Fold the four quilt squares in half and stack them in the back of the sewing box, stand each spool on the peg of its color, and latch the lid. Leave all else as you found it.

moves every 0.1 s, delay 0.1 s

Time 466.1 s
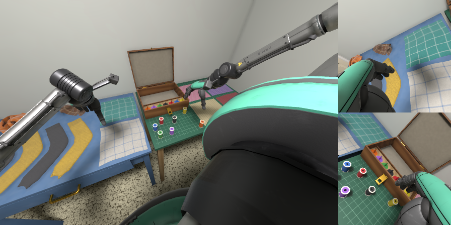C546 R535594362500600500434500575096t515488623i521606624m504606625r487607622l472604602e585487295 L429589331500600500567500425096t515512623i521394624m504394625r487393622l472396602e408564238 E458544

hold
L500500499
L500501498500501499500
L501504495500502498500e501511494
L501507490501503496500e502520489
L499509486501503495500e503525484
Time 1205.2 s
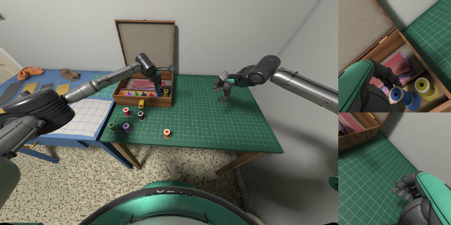C553 R560596347500600500488500599060t515509624i521584625m504585626r487585622l472587610e620552258 L485610378501600499490499401022t515474624i525438626m507437625r490457556l478458551e420559293 E500548

L500504500
L500504500
L500504500
L499504500
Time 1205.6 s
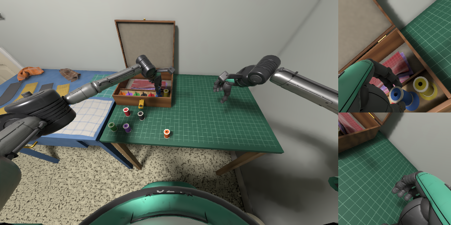C553 R560596347500600501488499599060t515509624i521584625m504585626r487585622l472587610e620552258 L485612378501600499490499401022t515474624i525438626m507437625r490457556l478458551e420560293 E500548

L499504499
L500504500t502478494
L500504500
L500504500
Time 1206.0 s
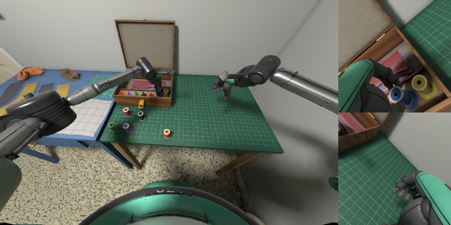C553 R560596347500600501488499599060t515509624i521584625m504585626r487585622l472587610e620552258 L485613378501600499490499401022t515474625i525438626m507437625r490457556l478458551e420560293 E500548

L500504500
L500504500
L500504500
L500503500
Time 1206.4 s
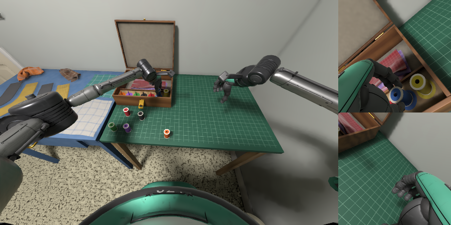C553 R560596347500600501488499599060t515509624i521584625m504585626r487585622l472587610e619552258 L485615378501600499490499401022t514474625i525438626m507437625r490457556l478458551e421561293 E500548

L500503500
L500503500t505477494
L500503500
L500500500
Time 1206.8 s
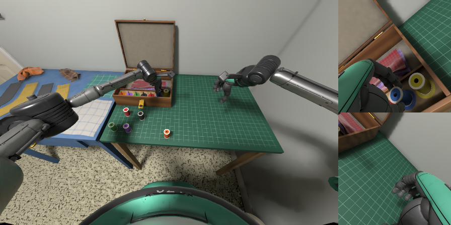C553 R560596347500600501488499599060t515509624i521584625m504585626r487585622l472587610e620552258 L485616378501600499490499401022t514474625i524438625m507437625r490457556l478458551e421561293 E500548

hold
L500500500
hold
hold
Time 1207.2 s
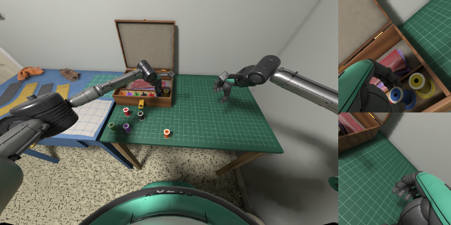C553 R560596347500600500488500599060t515509624i521584625m504585626r487585622l472587610e620552258 L485616378501600499490499401022t514474625i524438626m507437625r490457556l478458551e421561293 E500548

hold
Lt502488497i499506498m500504498
Lt499500500i500501500m500501500
Lt500501500i500499500m500499500
Lt500501500i500499500m500498500
Lt501501500i500498500m500498500
Lt501502500i500497500m500497500
Lt501507499i499490499m500492500r500502503l500501503
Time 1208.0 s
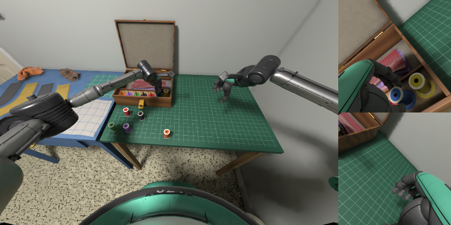C553 R560596347500600501488499599060t515509624i521584625m504585626r487585622l472587610e619552258 L485616378501600499490499401028t514477625i525435626m507434625r490457556l478458551e421561293 E500548

Lt500504499m500493500r500503504
Lt500501500i499494500r500502506l501502506
Ll500501504
Ll500500502
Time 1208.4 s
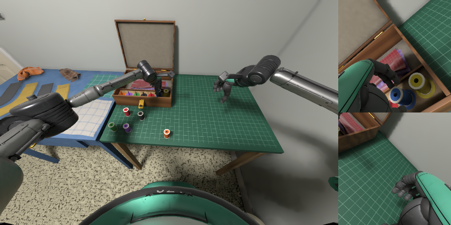C553 R560596347500600501488499599060t515509624i521584625m504585626r487585622l472587610e619552258 L485616378501600499490499401039t515481625i524426625m507427625r490460562l479461556e421561293 E500548

Lt500499500r500500502l500500502
Lr500500502
Lr500500502
Lr500500502l500500502
hold
Ll501500501
L500497500t500503500i500497500m499496501
L500492500
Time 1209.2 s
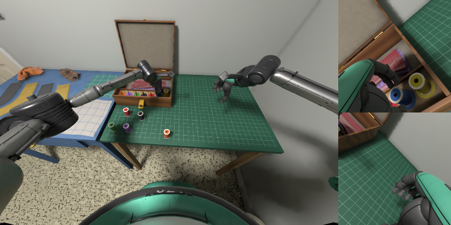C553 R560596347500600501488500599060t515509624i521584625m504585626r487585622l472587610e620552258 L485616378501600499490499401038t515480625i524426626m507427625r490460566l479461560e421561293 E500548

L498486499t500503500m500497500
L496483497
L490483494500502500500
L480486488499503500500
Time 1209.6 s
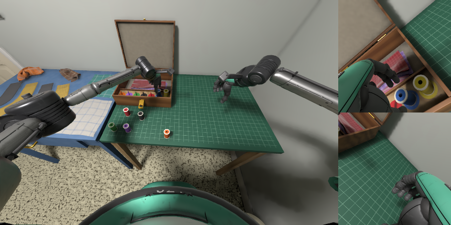C553 R560596347500600500488500599060t515509624i521584625m504585626r487585622l472587610e619552258 L484610377501600499489499401044t515483625i524424626m506423625r490460566l479461560e417559292 E500548

L473491484500503500500
L471497482500504500500
L471500482500504500500
L470501482500504500500
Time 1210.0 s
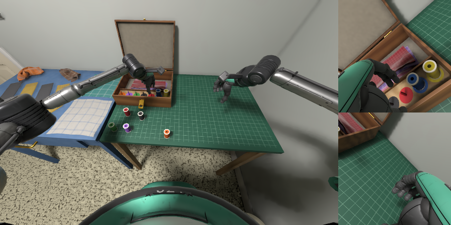C553 R560596347500600500488499599060t515509624i521584625m504585626r487585622l472587610e620552258 L472607370501600500484500401045t515483625i524424626m507423625r490460566l479461560e404559285 E500548

L470502482499504500500e471493479
L470502482499505500500
L470503482500504500500
L470504482500504500500
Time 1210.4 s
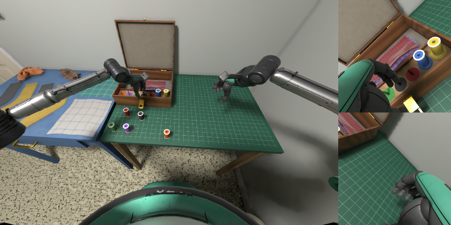C553 R560596347500600501488499599060t515509624i521584625m504585626r487585622l472587610e619552258 L459608363501600499478500403045t515483625i524424626m507423625r490460566l479461560e392556275 E500548

L472504483500504500500
L474505484499504500500
L477506486499504501500
L480508488500503501500
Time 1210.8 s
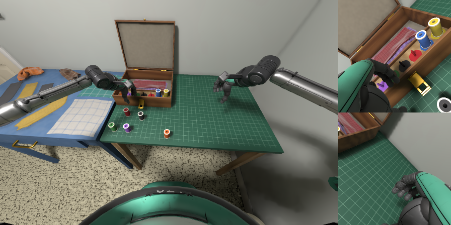C553 R560596347500600500488500599060t515509624i521584625m504585626r487585622l472587610e620552258 L447610356501600499472500404045t515483625i524424626m507423625r490460566l479461560e384554266 E500548

L484513490500502500500
L487519492
L490520494
L493516496
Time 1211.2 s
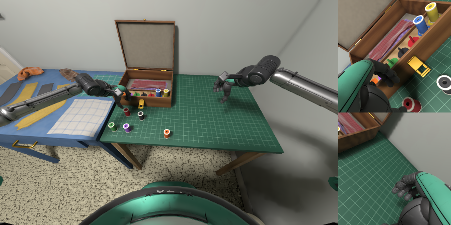C553 R560596347500600501488499599060t515509624i521584625m504585626r487585622l472587610e620552258 L440617351500600499470499405045t515483625i524424626m507423625r490460566l479461560e381554261 E500548

L496510498
hold
hold
hold
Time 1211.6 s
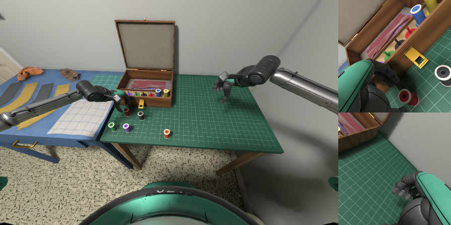C553 R560596347500600501488499599060t515509624i521584625m504585626r487585622l472587610e620552258 L439621351500600499470499405045t515483625i524424626m507423625r490460566l479461560e381554260 E500548

hold
L501501500
L501503501
L501506501501500500500
L501508501
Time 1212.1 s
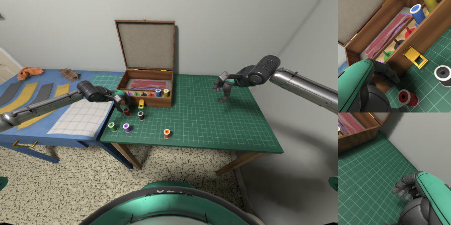C553 R560596347500600501488499599060t515509624i521584625m504585626r487585622l472587610e619552258 L439622351500600500470500405045t515483625i524424626m507423625r490460566l479461560e381555261 E500548

L500510500
L500511499
L500510499
L500509500
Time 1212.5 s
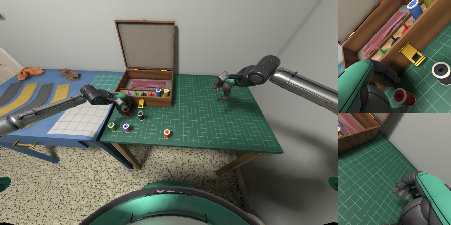C553 R560596347500600501488499599060t515509624i521584625m504585626r487585622l472587610e620552258 L439627351500600500470500405045t515483625i524424626m507423625r490460566l479461560e382557261 E500548

L500507500
L500504500
L500502500
hold
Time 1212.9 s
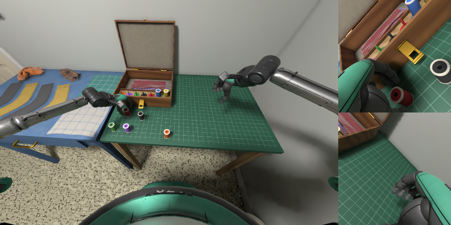C553 R560596347500600501488499599060t515509624i521584625m504585626r487585622l472587610e619552258 L439629351500600500470500405045t515483625i524424626m507423625r490460566l479461560e383558261 E500548

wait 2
Lt500493500i500506500m500505500
hold
Lt500494500i500506500m500505500
Lt500495500i500506500m500505500
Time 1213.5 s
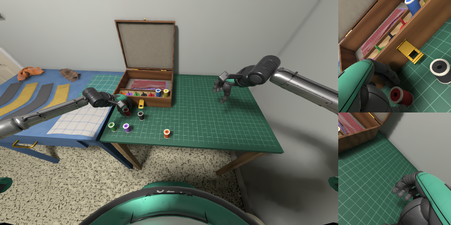C553 R560596347500600501488499599060t515509624i521584625m504585626r487585622l472587610e620552258 L439629351500600500470500405034t515477625i524429626m507427625r490460566l479461560e383558261 E500548

Lt500495500i500506500m500505500
Lt500495500i500506500m500505500
Lt500499500m500505500
Li500501499m500505500
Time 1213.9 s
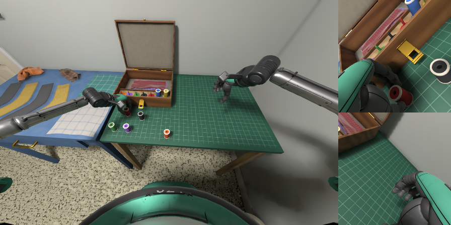C553 R560596347500600501488499599060t515509624i521584625m504585626r487585622l472587610e620552258 L439629351500600500470500405025t515474625i524434626m507433625r490460566l479461560e383558261 E500548

Lm500505500
Lt501493498i499504499m500501499
Lt501485496i499507499m500503498r500500498l500500498
Lt501485496i499508499m499504498r500500497
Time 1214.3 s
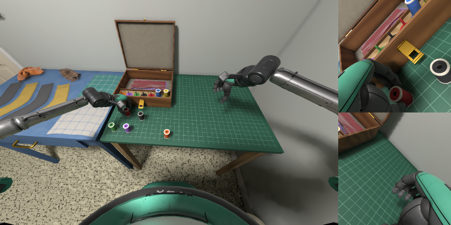C553 R560596347500600501488499599060t515509624i521584625m504585626r487585622l472587610e620552258 L439629351500600500470500405024t515474625i524435625m507436625r490460566l479461559e383558261 E500548

Lt501485497i499509498m499506498l500500497
Lt502485496m500507497r500500497
Lt502484496i498510497r500500497l501499498
Lr500500497l501499498
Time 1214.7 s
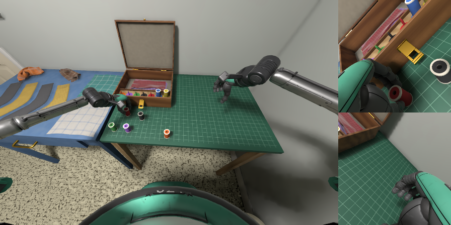C553 R560596347500600501488499599060t515509624i521584625m504585626r487585622l472587610e620552258 L439629351500600500470500405022t514473624i524435626m506436625r490460562l479461556e383558261 E500548

Lr500500497l500499498
Lt502483495l500500498
Lr500499497l500500498
L500497500l500499498
L500493500
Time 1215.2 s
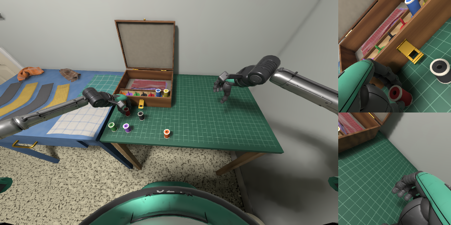C553 R560596347500600501488499599060t515509624i521584625m504585626r487585622l472587610e620552258 L439629351500600500470500405022t514472624i524436626m507436625r491459558l479459553e383558261 E500548

L500487500t503482495i498511497m499507498r499499499l500499498
L501481500e497490501
L502476501m499508497r499499499
L503472502500499500500t503481494i498512496r500499499
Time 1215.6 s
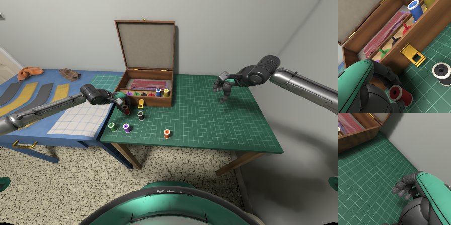C553 R560596347500600500488500599060t515509624i521584625m504585626r487585622l472587610e620552258 L439624351500600500470500405021t514472624i524436626m506436625r490458557l478458551e382555261 E500548

L506470504500498500500
L510471508500498500500t502480494
L514476511500497500500r500499500
L516481513501496500500
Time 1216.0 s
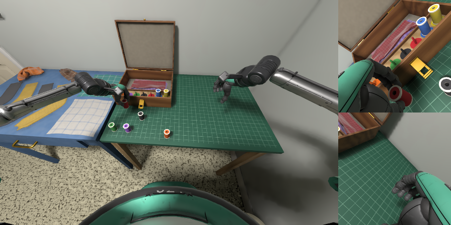C553 R560596347500600501488499599060t515509624i521584625m504585626r487585622l472587610e620552258 L443610354500600501472501404021t514472624i524436626m505436625r490457556l478458551e383553264 E500548

L518486515501496500500t503479494i498512496
L521489517501496500500
L523492519501496499500
L524495520501495499500
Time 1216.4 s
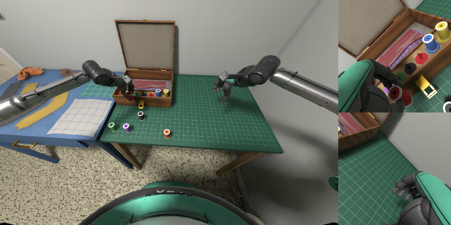C553 R560596347500600501488499599060t515509624i521584625m504585626r487585622l472587610e620552258 L451604361501600502478502402021t514472624i524436626m505436625r490457556l478458551e389555273 E500548

L524498519501495500500
L524499519501496500500
L523500519501496500500
L523502518501496500500e523501519
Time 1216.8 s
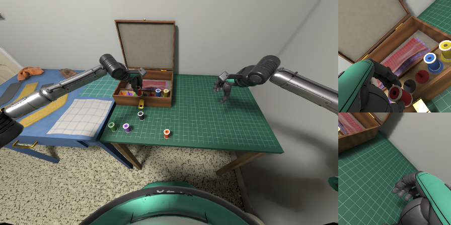C553 R560596347500600501488499599060t515509624i521584625m504585626r487585622l472587610e619552258 L462604369501600503485503401021t514472624i524436626m505436625r490457556l478458551e399557282 E500548

L521503517502497500500
L519505515501498500500
L515506512
L511505509501499500500
